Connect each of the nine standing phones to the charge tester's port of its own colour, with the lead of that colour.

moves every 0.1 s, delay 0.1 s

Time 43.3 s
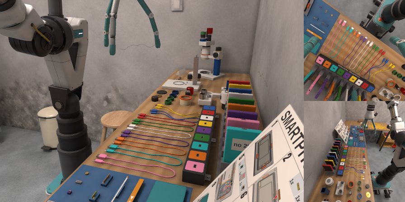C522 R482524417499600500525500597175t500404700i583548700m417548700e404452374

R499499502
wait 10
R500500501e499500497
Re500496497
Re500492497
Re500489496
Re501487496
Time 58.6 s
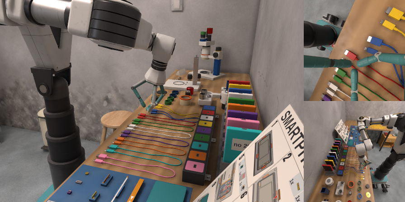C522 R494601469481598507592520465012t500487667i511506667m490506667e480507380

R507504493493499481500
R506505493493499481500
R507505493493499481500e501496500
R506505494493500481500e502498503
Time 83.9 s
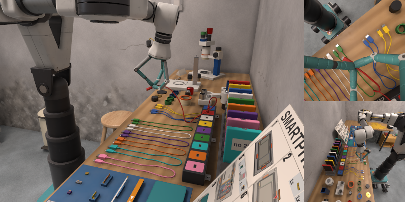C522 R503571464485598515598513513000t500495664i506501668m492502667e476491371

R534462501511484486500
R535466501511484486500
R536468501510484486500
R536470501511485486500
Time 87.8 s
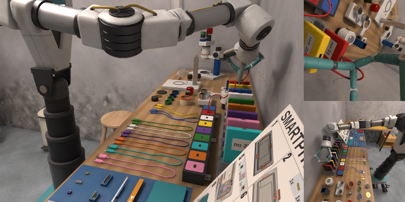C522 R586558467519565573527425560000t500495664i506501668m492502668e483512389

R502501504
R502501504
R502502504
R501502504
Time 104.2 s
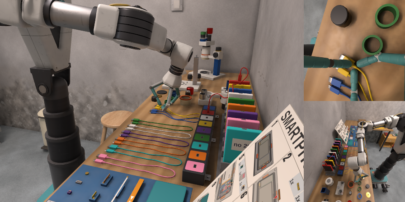C522 R510609495470594516584534458011t500488666i510506668m490505667e488511409

Rt500504501i496498500m504498500
Ri496498500m500501500
Ri496498500
Ri499500500
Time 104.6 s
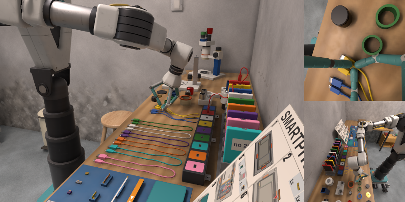C522 R510609495470594516584534458006t500488666i506504668m492505667e488511409

hold
Rt500502502
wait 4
Rt500498502i499499499
Rt500500501i497497498m504499498
Rt500502500i494496496m506497497
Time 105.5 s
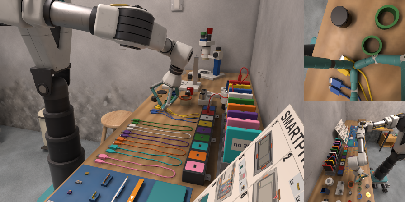C522 R510609495470594516584534458005t500490664i506503667m491504667e488511409

hold
R498506500
R498502500
R498499500
hold
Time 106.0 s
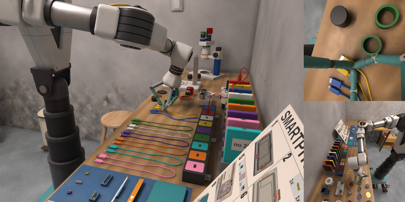C522 R510609495470594515584534458004t500491664i506503667m491504667e488511409

R499497501
R499494501
R499490501m506498497
R499485501t500502500
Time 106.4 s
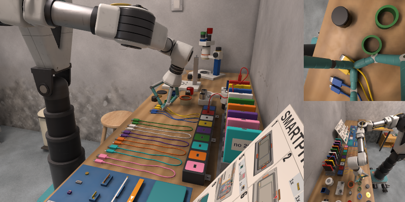C522 R510608495470594515584534458003t500492665i506502667m492503667e488510409

R499481501i493497496m506498497
R499478501
R499477501
R499476500
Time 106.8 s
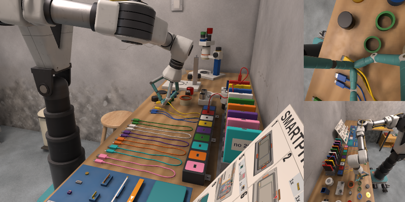C522 R510601495470594515584534458002t500493665i506502668m492503667e489507407

R499480501
hold
hold
R499498501
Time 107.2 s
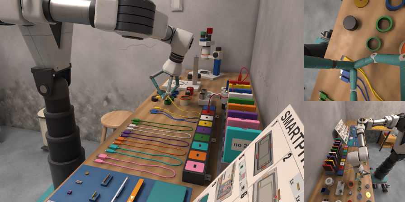C522 R510596495470594515584534458002t500493665i506501668m492503667e489504406

hold
hold
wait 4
R505492492499500495500t500503499i491497495m508497496
R511484482497500490500t500506497i488495493m511495494e498478482
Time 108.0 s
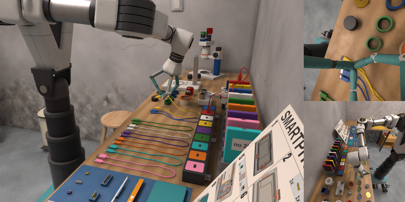C522 R510596495470594515584534458002t500493665i506501668m492503667e489504406

R518475469495500484500i487494492m512495493e496467472
R521472462494500481500e494464469
R524474459493500479500t500505497e491465467
R524479459493500478500
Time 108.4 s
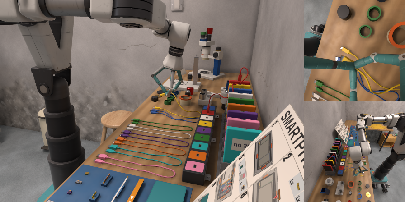C522 R517588484488599510589515457000t500494664i506501668m492502667e487492395

R524484460493499477500
R523488461493499477500t500505498
R523491462493499477500
R522493463493500477500
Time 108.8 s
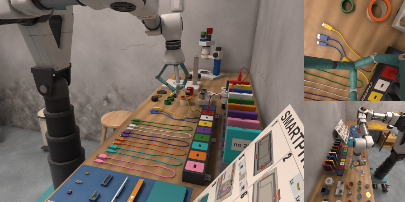C522 R529583468518598501589484458000t500495664i506501668m492502667e483485385

R522495463492500477500m512495493
R522496463492500477500
R522498463493500477500e489503478
R522500463493499477500
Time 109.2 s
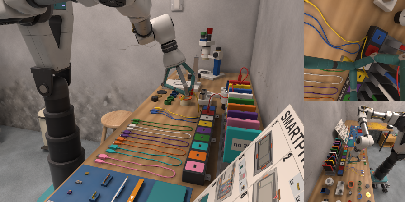C522 R539581454544590493581457460000t500495664i506501668m492502667e480484378

R522502462493499477500
R522505463493499477500
R520508466494500479500
R517511471495500481500e490531483
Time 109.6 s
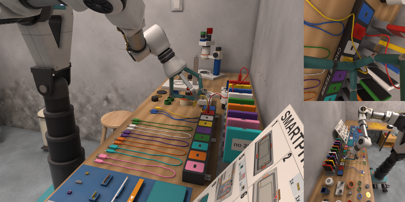C522 R548582440565575487567435465000t500495664i506501668m492502667e476490371

R513512479496500485500e489537484
R509513485496500489500e489539486
R505511492e490532489
R502508496e492525493
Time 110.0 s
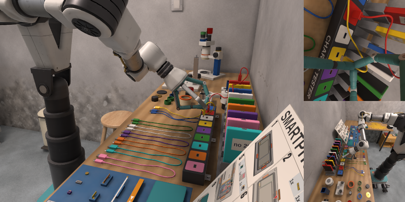C522 R552585434575565484558425468000t500495664i506501668m492502667e473502366

R501504500
hold
hold
hold
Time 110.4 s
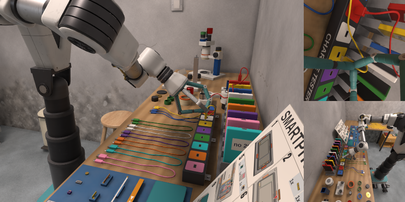C522 R553587433575564484557424468000t500495664i506501668m492502667e472506366

hold
hold
hold
hold
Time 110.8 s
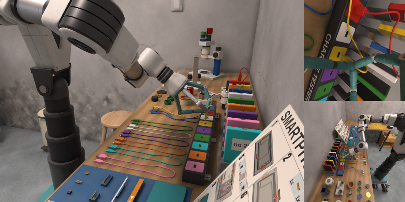C522 R553587433575564484557424468000t500495664i506501668m492502667e472506366

hold
R499503503
R499507504499502500500
R500508502
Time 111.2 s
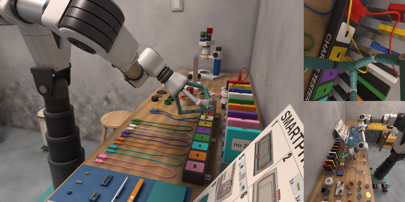C522 R553588433575564483557424468000t500495664i506501668m492502667e472507367

R501505501
R502503499
R501502499
R500502499
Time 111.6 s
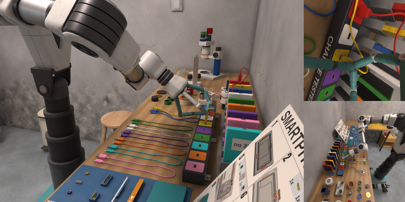C522 R553590433575563482556424468000t500495664i506501668m492502667e473508368

R499501500
R497501502
R495502503
hold
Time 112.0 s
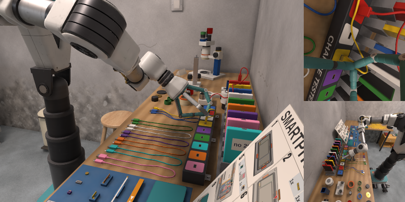C522 R553591433575563482556424468000t500495664i506501668m492503667e472509367

Ri486494492
hold
hold
hold
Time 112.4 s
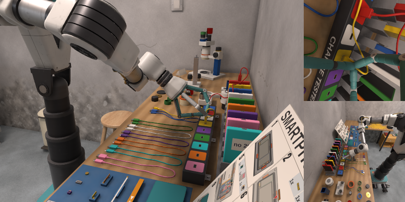C522 R552591433575563482556424468000t500495664i506502668m492503667e472509367

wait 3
R499503501t500509494i481491487m518492489
R499505501t500512492i478489484m521490486
R499507501t500512492i477488484e500503501
R499508501m521489486e501502502
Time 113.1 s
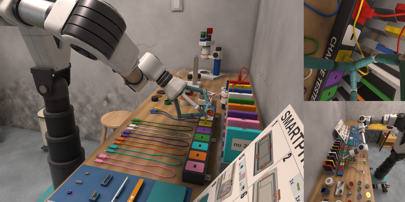C522 R552592433575563482556424468000t500496663i506502667m492503666e472509368

R499510501
R499512501
R500512501
R499512502
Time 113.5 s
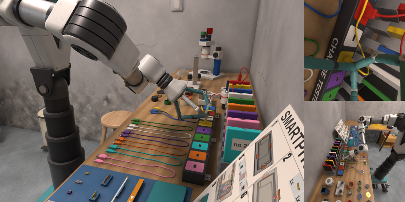C522 R553593433575563482556424468000t500498662i505503667m493504667e473510368

hold
hold
hold
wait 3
R499509501m521487486
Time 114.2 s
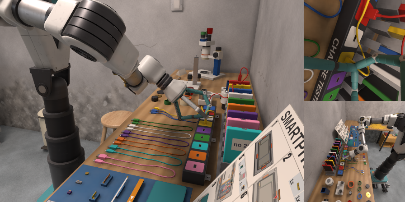C522 R553593433575563482556424468000t500499661i505504667m493505666e473510368

R499504501t500507496i480488487m519488488
R499499502t500499501i491494494m509494495
R499498502t500491505i503501499m499500500
Rt500489505i506503500m496502500
Rt500491504i507505500m495503500
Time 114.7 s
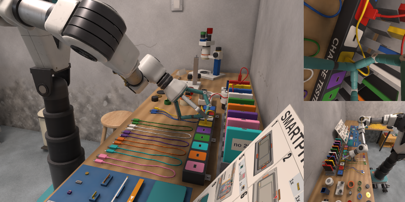C522 R553593433575564482557424468002t500494664i507503666m492504667e473510368

Rt500495502i505503501m495503501
Rm498501501
Ri500500501
Rm501500500
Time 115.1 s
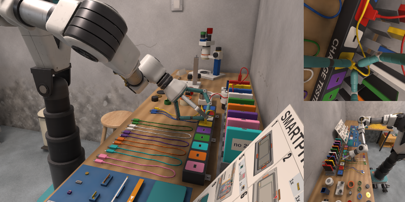C522 R553593433575563482556424468015t500486668i512507668m487507668e473510368

R498497501t500498500i501501500m499501500
R490490503500500501500
R482480505501499503500e497485492
R476474507503499509500e496476489
R475472509505499515500e495467486
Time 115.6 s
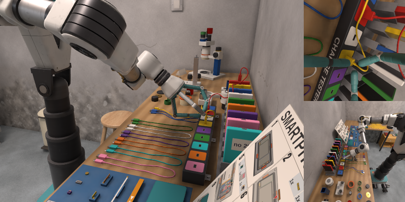C522 R548589434573566483559427467018t500484668i513508667m486508668e472506366

R477477514507499519500e498469493
R479483519508500521500t500503500i498498500m503498500e501472498
R480489524508501522500t500503498i497498498m504498498e505477505
R481492527508502522500t500509495i489494494m511494494e508480510
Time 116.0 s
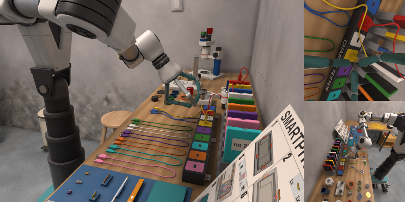C522 R538583441553584491576448461012t500487666i511506666m489506667e472496365

R481494529508503522500t500502499i498499499m502499499
R482496530508503522500t500506498i493496497m507496497
R481498531508503522500t500496504i505503504m495503504
R481501533508503522500i504502503m496502503
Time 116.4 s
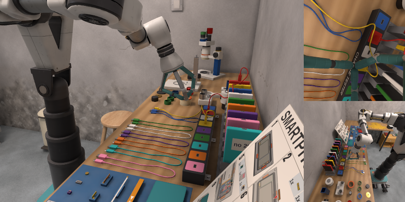C522 R532583450532595497584470455002t500492665i506503664m494503665e476492370

R480503535508503521500
R479505537508504521500t500499500
R477508539508504521500
R476511542508503522500
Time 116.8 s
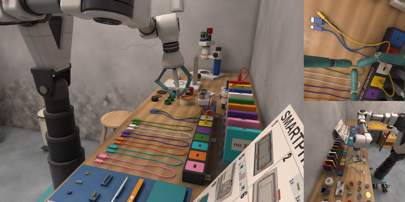C522 R522585465505600507586499449011t500488667i511506667m490506668e480494378

R474515545508503522500e513518529
R473519546508503521500
R475520543507503519500
R478520538506503516500
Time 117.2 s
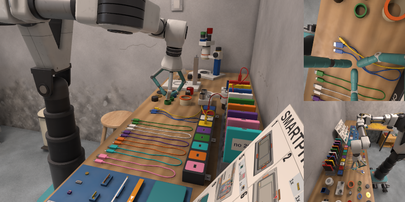C522 R513591479483598515582522447011t500488667i511506667m490506668e484501388

R484519529505502512500
R488517520503501508500
R493513512
R495508507501500502500
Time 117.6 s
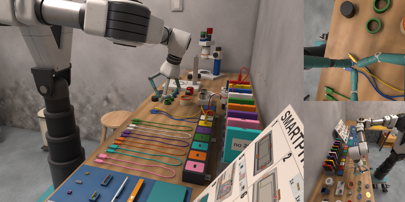C522 R507597487472594519578534447011t500488667i511506667m490506668e485508394

R498504504
hold
hold
R499500501
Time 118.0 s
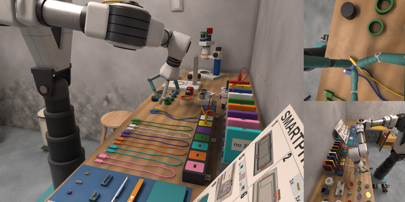C522 R507598488472594520578534447011t500488667i511506667m490506668e485509394

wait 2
R501501497496503495500
R502502493491505490500
R503504490488507486500
R503504489487507485500
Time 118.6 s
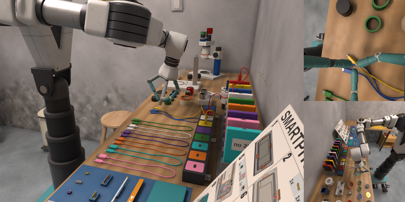C522 R509600484483598512578520440011t500488667i511506667m490506668e486506394

R503505489487508485500
R504505488486508485500e504485509
R504505489486507484500e505486514
R504506489486507484500
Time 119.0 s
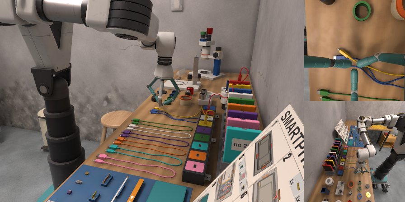C522 R512602479502600496573496432011t500488667i511506667m490506668e487502397

R504508489487507485500
R503510489487507486500
R502512492490505489500
R501514496494503493500
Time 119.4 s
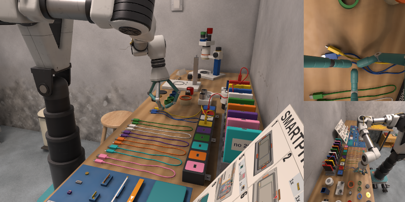C522 R514606474516597482566476429011t500488667i511506667m490506668e489501403

R500514498
R500512500499501498500
R501508505
R502503509
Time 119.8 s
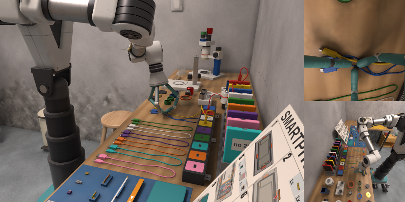C522 R514609474518597481565474428011t500488667i510506667m490506668e489504405

R503501512500500500500
R503500513e502500512
R503500514t500499501
R504500514i502499502
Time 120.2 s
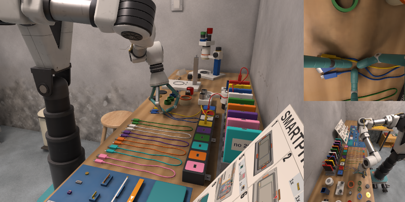C522 R515609478518596481565474428011t500488667i509507666m490506668e489504408

R504500514i503499502
R503500513
R502496509t500498501i503499502
R500493504
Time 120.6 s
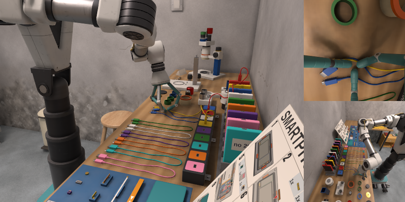C522 R517609481518597481565474428011t500488667i510506667m490506668e490504412

R499493502i503500502
Ri501501501
Rt500501500i499501500
Ri498501499
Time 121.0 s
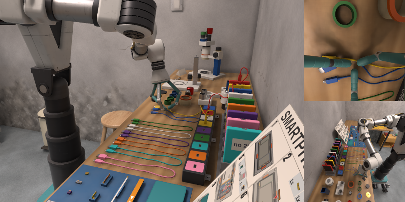C522 R517608482518597481565474428013t500487668i512506669m490506668e490504412

hold
hold
hold
R499490501502500502500t500497500i502501500m497502500
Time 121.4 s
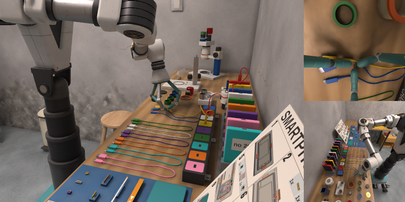C522 R517608482518597481565474428012t500488668i511507668m490506668e490503412

R497482502504500504500
R496480504509500508500
R494484506513500512500e496498475
R494489507516500514500e495503473
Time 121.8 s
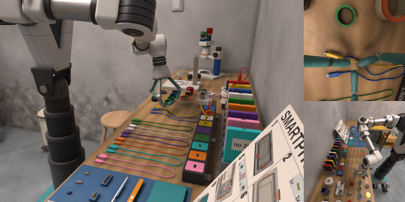C522 R515602483510599489566486427018t500485668i513508668m487508668e489502406

R493492507517500515500t500503500i498499500m503498500
R493494507517500515500t500504497i495497497m505497497
R493494507516500515500t500502500i498499500m502499500
R494495507515500514500
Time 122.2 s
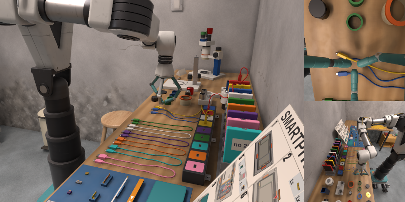C522 R512600487492599509567512426010t500488666i509506666m490506666e487505397

R494496507513500512500
R496497505511500510500i501500500
R496497505508500507500
R498498503505500505500
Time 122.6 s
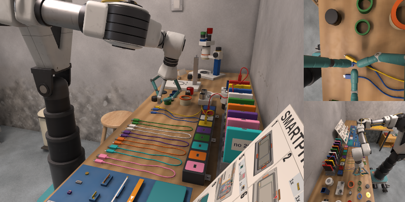C522 R509599489480595523564530429012t500487668i511506668m489506668e485510392

R498498503503500503500
hold
hold
hold
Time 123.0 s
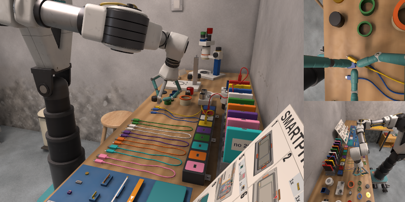C522 R509598490477594525563534430012t500487668i511506667m489506668e484511392

R499499501500497500500
R498499501500493500500
R498499501500491500500
R498500501500490500500
R499500501500491500500
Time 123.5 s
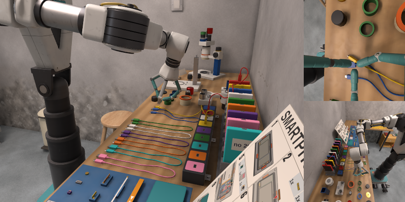C522 R508598490475594524568534435012t500487668i511506667m489506668e485511393

R499499501500492500500
hold
R499499501500497500500
hold
